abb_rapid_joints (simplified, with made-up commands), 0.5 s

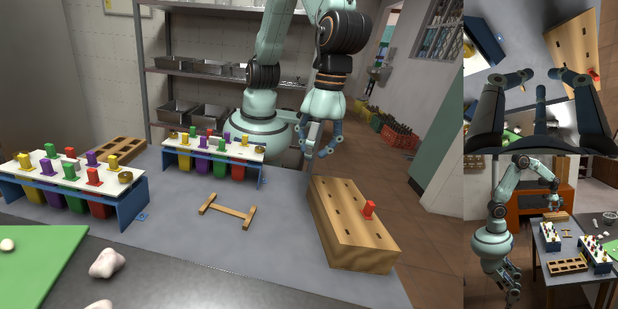R joints -28 19 101 -3 53 -17, 421 226 160, 0 2 -100, 68 73 1, 28, tips 0 -22 146, 19 11 146, -19 11 147. Torso joints 280. Base. Camera 947 177 383, -86 -24 -45, -31 95 8
MoveAbsJ [-27.7,19.0,100.9,-3.4,53.0,-17.3], v10, fine, tool0;
g_MoveTo 28.3;
Set_thumb [0.0,-22.1,146.2];
Set_index [19.2,11.2,146.3];
Set_middle [-19.0,11.2,146.9];
Set_torso [280.4];
Set_base [0.0,0.0,0.0];

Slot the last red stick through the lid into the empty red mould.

MoveAbsJ [-33.5,30.6,82.7,-4.3,60.3,10.6], v200, fine, tool0;
g_MoveTo 28.0;
Set_thumb [0.0,-22.0,146.1];
Set_index [18.5,11.4,146.2];
Set_middle [-18.9,11.3,147.0];
Set_base [-0.1,-0.2,0.0];
